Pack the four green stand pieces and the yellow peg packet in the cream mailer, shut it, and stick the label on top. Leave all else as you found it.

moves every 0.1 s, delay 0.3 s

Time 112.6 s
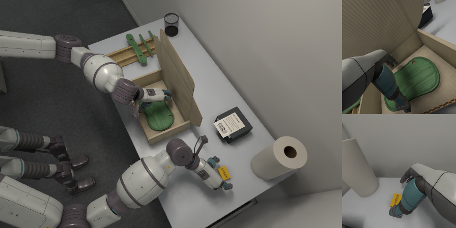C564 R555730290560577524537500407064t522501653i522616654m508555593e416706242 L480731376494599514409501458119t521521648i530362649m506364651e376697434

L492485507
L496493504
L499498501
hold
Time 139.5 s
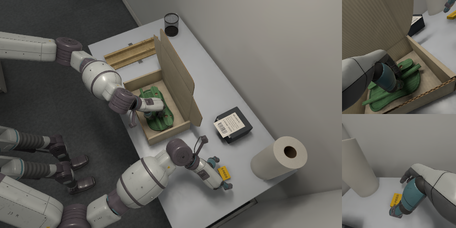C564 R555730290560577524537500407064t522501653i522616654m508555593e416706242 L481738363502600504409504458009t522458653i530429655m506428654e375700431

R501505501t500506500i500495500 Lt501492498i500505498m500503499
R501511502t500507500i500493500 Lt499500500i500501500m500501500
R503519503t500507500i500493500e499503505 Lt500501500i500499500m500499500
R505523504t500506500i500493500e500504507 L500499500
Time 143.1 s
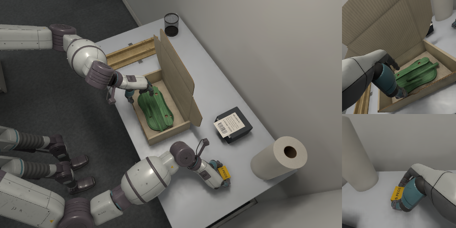C564 R559743292560576524537500407033t524521653i522593655m509556579e417709247 L465713376502600504409504458065t522499655i525382656m508444616e369694447

Lm500499496
R500503501 L500499505498500500500t500496501i500503501
R500499501500499501500 L499496514496500499500t500492501i499506502
R496490503501496500500 L496491527494499497500t500490501i500509502
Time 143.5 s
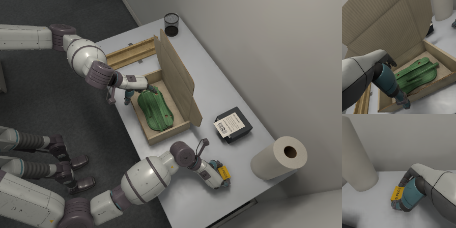C564 R559743292560576524537500407033t524521653i522593655m509556579e417709247 L465713376502600504409504458084t521513652i522371653m508447595e369694447

R490477508501493500500 L492485541491499495500t500490500i500511501e467501533
R480470514501491500500 L489481549488499494500t500490500i500511500e458500539
R470471521501490500500 L486481552487499494500t500489500i500510499e453500538
R464476526501490501500 L487483552487499494500t500489500i500510500e451500535
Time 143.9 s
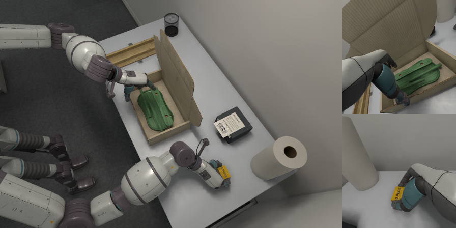C564 R558741294559576527541501409032t522521653i522593655m509556579e416708244 L464710384505600497410504457071t522504653i522379655m508446593e360695456

R463478528501491501500 L490483552487499494500t500489500i500510500e452498532
R462480529500492500500 L492483552487499495500t500489500i500510500e454496528
R461482531500492500500 L494484553488499495500t500490500i500511500e457494524
R462480532501492501500 L498483553488499494500t500490500i500511500e462493520
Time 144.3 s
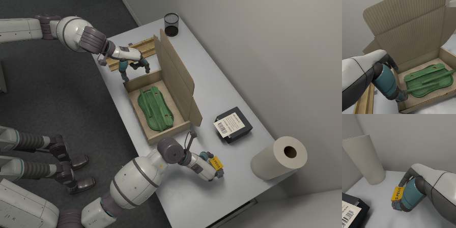C564 R547729302555576534552501414032t522521653i522593655m509556579e412707237 L460703403514597481411504455054t522493653i522391655m508446593e345695469

R462481531501491501500 L503484552488499494500t500491500i501511500e469493516
R463482532501491501500 L509483550488499495500t500492500i500505500
R464482533500490500500e500499498 L517481547488500494500t500498500i500504500
R465485535500490500500e502499501 L525482538488501494500t500498500
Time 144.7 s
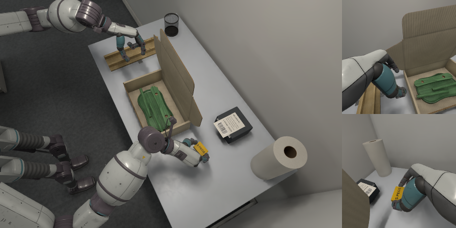C564 R528719317550576542563502422032t522521653i522593655m509556579e408708232 L458694428523590462412503453033t522479653i522406655m508446593e323691481

R467489538500490500500e502503507 L532482526487502495500i500504500m500500499
R469493541500490500500e503506513 L534483512489502495500t500495499i501507499m500500497
R471500543500490500500e503508516 L530489501492502496500t500500499i500501500m500499500
R473505544500490500500e502511520 L520494495495502498500t500499500m500500501
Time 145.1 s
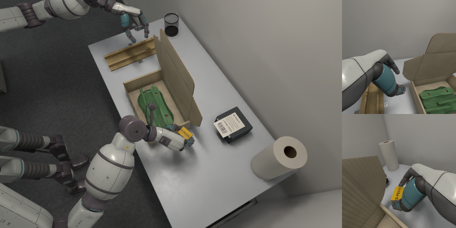C564 R511712332544575548573501432032t522521653i522593655m509556579e408708233 L466685445529579446411501454025t521474653i522411655m508446593e325689482

R474508545500491500500e501512522 L510496496498501499500t500501500
R474512545500491500500e500512523 L503499498t500500501i500499500
R475515545500491500500e499512523
R479519541500491500500e497511519 L500500500
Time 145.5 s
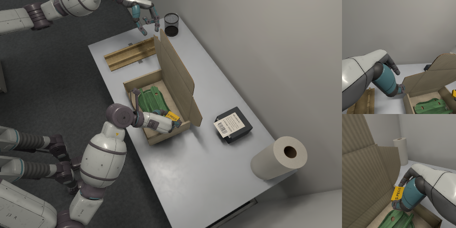C564 R499712352537576554582500443032t522521653i522593655m509556579e409713242 L478680446529571436409500458023t521472653i522413655m508446593e333689479

R483523534500490500500e496508512
R488527524500490500500e494506503
R493529513500491500500e493504495
R497526505500493501500
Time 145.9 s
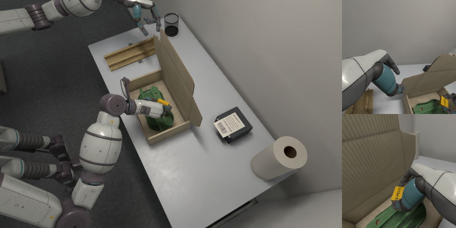C564 R489719371530576558589500454032t522521653i522593655m509556579e409718250 L478679446530571436409500457023t521472654i523412655m508446593e333689479

R499522501t502510499
R500516499
R500510499
R500504499
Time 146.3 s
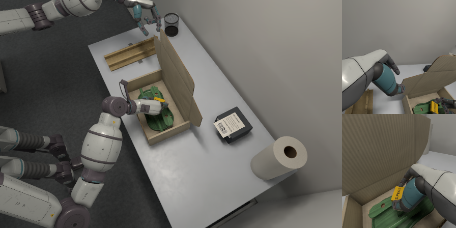C564 R486731377523577560594500465032t522521653i522593655m509556579e406719249 L478680446530571436410500457023t521472654i523412655m508446593e333689479

hold
hold
hold
hold
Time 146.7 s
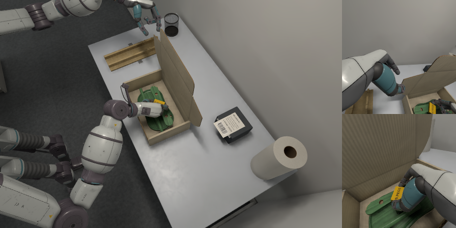C564 R485735376522577560594500465032t523521653i522593655m509556579e405720249 L478680446530571436410500457023t521472654i523412655m508446593e333689479

hold
L499500500
hold
hold
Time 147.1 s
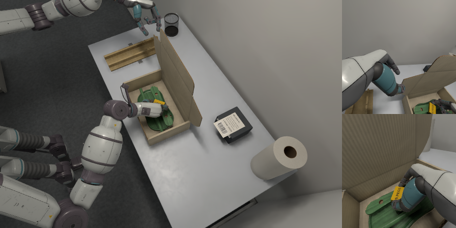C564 R485735376522577560594500465032t523521653i522593655m509556579e405720249 L478680446530571436410500457023t521472654i523412655m508446593e333689479

hold
R501499500t500505499i500495499
Rt500501500i500500501
R500499500t500499500i500501500
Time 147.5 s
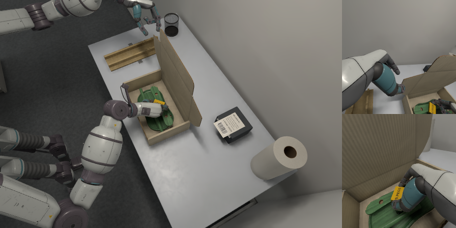C564 R485735376522577560594500465032t523521653i522593655m509556579e405720249 L478680446530571436410500457023t521472654i523412655m508446593e333689479

hold
R500496500t500499500i500500499
R500491500t500499500i500501500
R500480500t500495500i500505500m500500501e508493499
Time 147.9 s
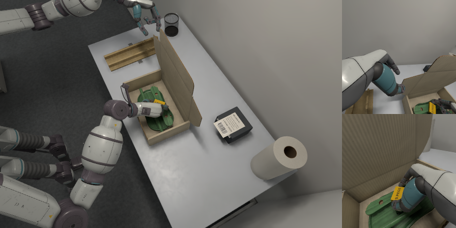C564 R486734376522577560594500465034t523520653i521594655m509556579e405720249 L478680446530571436410500457023t521472654i523412655m508446593e333689479

R500471498t499494500i500506500m500499506e511490498
R500467492t499497500m500498509e510488494
R499469486i500502500m500498509e508488489
R500476484t499501500m500500507e505490487
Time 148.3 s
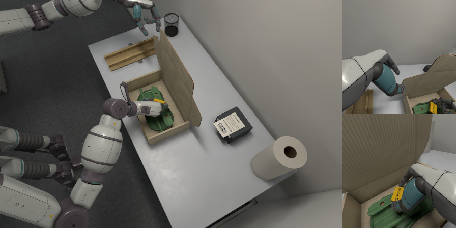C564 R486728376523576560594500465039t523517653i521597655m509556579e408717249 L478679446530571436410500457023t521472654i523412655m508446593e333689479

R500487487m500501505e502493488
R500495493e501497493
Rm500500502
Rm500500501
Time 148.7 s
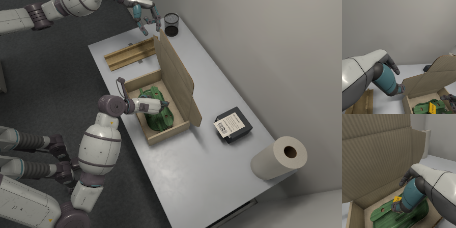C564 R485716370523576560594500465041t522515653i521601655m509554590e410713244 L478680446530571436410500457023t521472654i523412655m508446593e333689479

hold
R500498500t500502500i500498500
R501490501498498499500t500503500i500497500
R503479503496496497500t500501500i500499500
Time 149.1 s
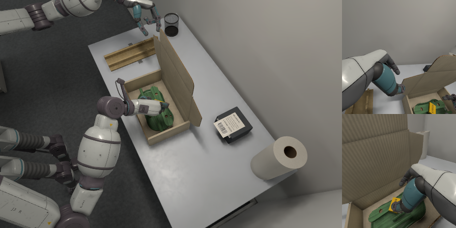C564 R485715369522577560594500465041t521515653i521601655m509554593e410713243 L478680446530571436410500457023t521472654i523412655m508446593e333689479

R505463504492494496500
R504451504489492495500e531472509
R503444504488491494500e534466509
R501445503488491494500e532466510
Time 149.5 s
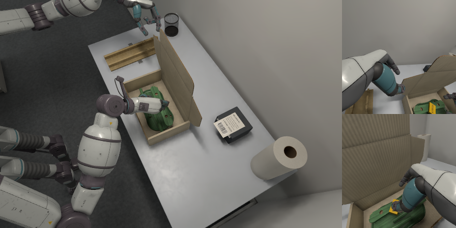C564 R486709370522579558595496469039t521517653i521599655m509554593e415709245 L478679446530571436410500457023t521472654i523412655m508446593e333689479

R499444502488491494500e530466511
R498443501487491494500e528465512
R498443502487491494500e527463514
R498444504487490494500e526462516
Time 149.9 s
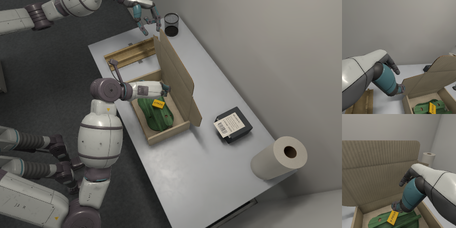C564 R487688371523585547597484481039t521517653i521599655m509554593e426698248 L478680446530571436410500457023t521472654i523412655m508446593e333689479

R501447507487490494500e526461519
R506448510486490494500e524460521
R514454515486490494500e521461523
R522462519486489494500
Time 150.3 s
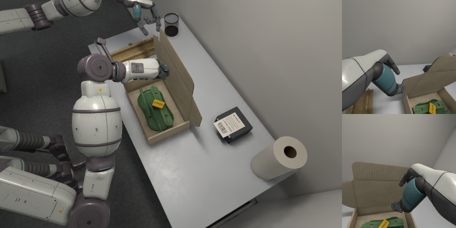C564 R486661372526591531596472502039t521517653i521599655m509554593e441678257 L478680446530571436410500457023t521472654i523412655m508446593e333689479

R532476522486490495500
R539485524487491496500
R539494522490492497500
R533500518493494498500
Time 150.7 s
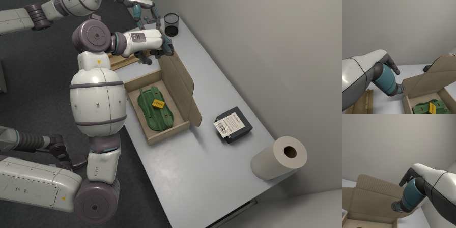C564 R492644377530594517592467521039t521517653i521599655m509554593e448665265 L478680446530571436410500457023t521472654i523412655m508446593e333689479

R522503511496496499500e503492509
R513503506498498499500
R506502502
hold
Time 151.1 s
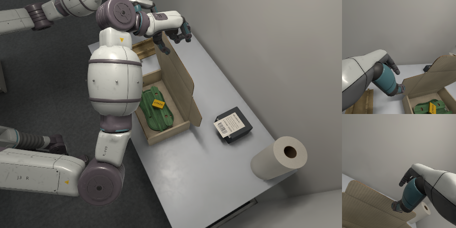C564 R509640386532595504587469538039t521517653i521599655m509554593e452655276 L478680446530571436410500457023t521472654i523412655m508446593e333689479

hold
hold
hold
R501507500499500503500
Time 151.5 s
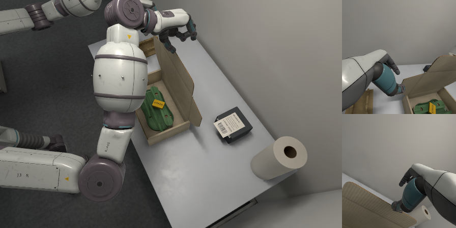C564 R511640387533594503586469539039t521517653i521599655m509554593e452655276 L478680446530571436410500457023t521472654i523412655m508446593e333689479

R502515500497500506500
R504525501496500509500
R504533501495500511500
R503537501496500508500
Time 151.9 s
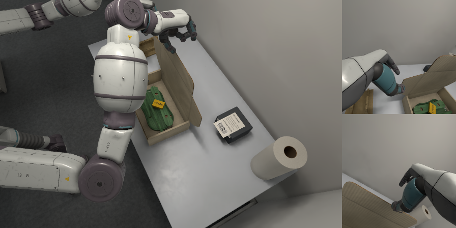C564 R511641387531595503587470540039t521517653i521599655m509554593e452655277 L478680446530571436410500457023t521472654i523412655m508446593e333689479

R501536500
R499535499e495516490
R499531499501500498500
R499523499503500495500
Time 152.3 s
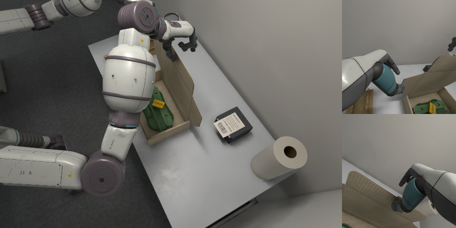C564 R512655387518598497590485541039t521517653i521599655m509554593e451659279 L478680446530571436410500457023t521472654i523412655m508446593e333689479

R499515500505500491500
R497505499506500486500
R495500498508500483500
R494499498509500482500t500502500
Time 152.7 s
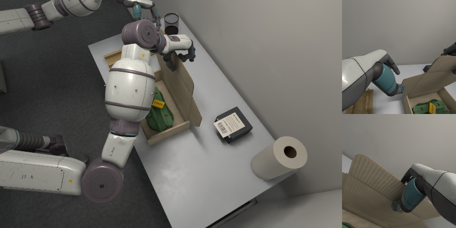C564 R512669387523597499589479540039t521517653i521599655m509554593e448668273 L478680446530571436410500457023t521472654i523412655m508446593e333689479

R494501497508500482500
R494502497508500482500t501504500e488517478
R495504498508500482500t501505500
R495506498509500481500t501506500m500498500
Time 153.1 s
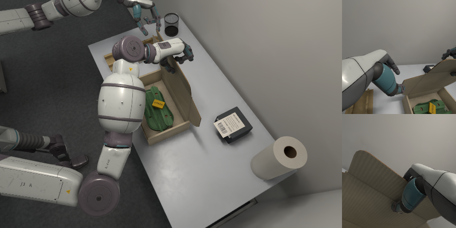C564 R511668387543590508582457537042t521514653i521599655m508555593e445673266 L477679446530571436410500457023t521472654i523412655m508446593e333689479

R495507497509500481500
R495508497509500481500t502505500m500497501
R496509498509500480500e482526487
R496511498509500480500e481526489
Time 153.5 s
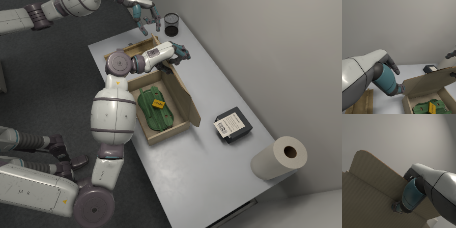C564 R509667385566572519566431530040t520517653i521599655m508556592e438683257 L477680446530571436410500457023t521472654i523412655m508446593e333689479

R495512498509500480500t502500500e480527492
R495513497509500481500t502498500e480528495
R495515497509500481500m500498501e480527498
R496517498509501481500t501497500e481525500
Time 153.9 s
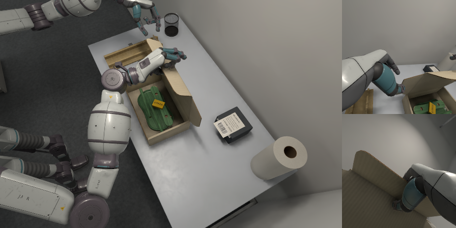C564 R506668384583550526545413521035t521521653i521599655m508555593e431693252 L477680446530571436410500457023t521472654i523412655m508446593e333689479

R496518498509500482500t500497501e483522503
R497519498507500486500e487518504
R499516499505500490500t500497501e492512504
R501508500503500494500
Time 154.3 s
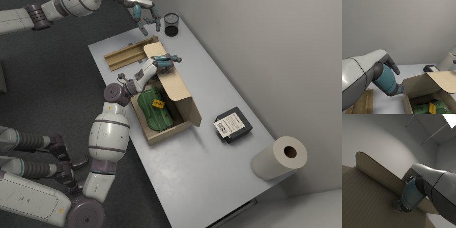C564 R504672383592524531522403510037t522519653i521599655m508554594e424703251 L477679446530571436410500457023t521472654i523412655m508446593e333689479

R501506501501501497500
R502504501m501499498
hold
Rt500499499
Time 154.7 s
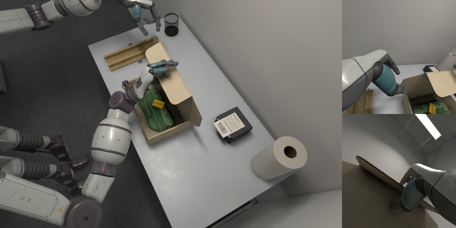C564 R503676383594511532510401505039t522517654i521599655m508554595e421706252 L478679446530571436410500457023t521472654i523412655m508446593e333689479

R502502500500500500500t500501500i500498500m500500498
R503500501499500503500t499505500i500495500
R504497501498500506500
R505492501495501511500i500495500
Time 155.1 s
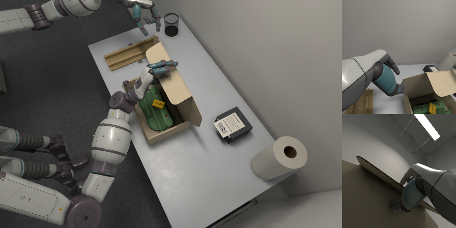C564 R503676383594511532510401505039t522517653i521599655m509554594e421706252 L478680446530571436410500457023t521472654i523412655m508446593e333689479

R505489501493501515500t500504500i500495500e511485498
R505488501493500517500t500504500e515480498
R505490501492500517500t500504500i500497500
R505493502492500517500t501506499i501494499m500500499
